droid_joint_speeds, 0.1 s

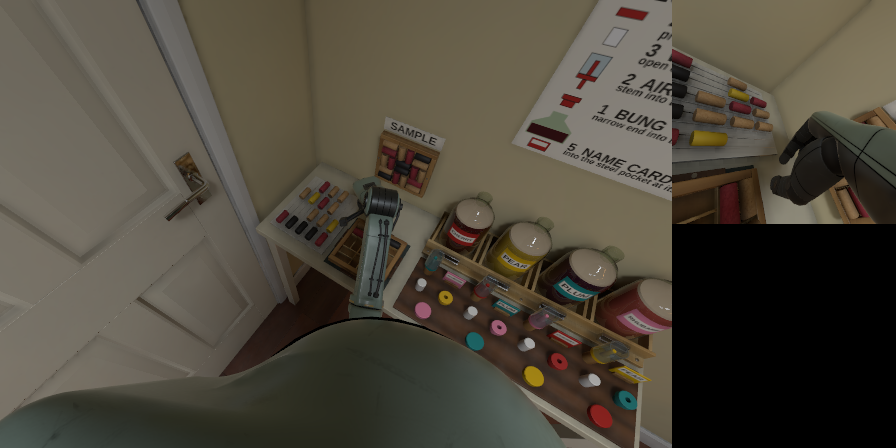R joints -10 14 104 8 -73 -27, 667 144 73, 22 -10 -97, 82 56 12, 10, tips 19 35 149, 21 77 150, 8 52 90, -13 48 79. Torso joints 552. Base. Head 21 55. Camera 97 26 802, 54 21 -82, 36 -93 0

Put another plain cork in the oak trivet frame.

[0.03, 0.57, -0.82, 0.84, -0.26, -1.13, 0.91, 0.000, 0.000, 0.000, 0.000, 0.000, 0.000, 0.000, 0.000, 0.000, 0.000, 0.000, 0.000, 0.000, 0.000, 0.000, 0.00, 0.00, 0.00]
